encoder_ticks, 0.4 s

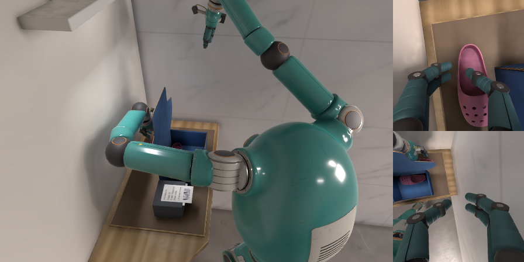R joints 150 -4 110 24 -91 -109 51, 539 31 497, 33 4 -94, 75 -61 24, 25, tips 0 -22 145, 12 21 146, -12 21 146. L joints 78 73 -71 88 -86 56 -103, 585 295 58, 31 -25 -92, -69 -72 -5, 25, tips 0 22 146, 12 -20 146, -12 -21 146. Torso joints 468. Base. Camera -372 525 901, 68 -33 -65, -44 -90 0
3757,2002,3297,2325,1008,807,2628,25,0,-22,145,12,21,146,-12,21,146,2940,2876,1238,3053,1066,2688,880,25,0,22,146,12,-20,146,-12,-21,146,468,0,0,2048

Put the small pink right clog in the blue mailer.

3757,2002,3297,2325,1008,807,2628,26,0,-23,145,12,21,146,-12,21,146,2931,2862,1233,3041,1058,2680,880,25,0,22,145,12,-20,146,-12,-21,146,468,0,0,2048
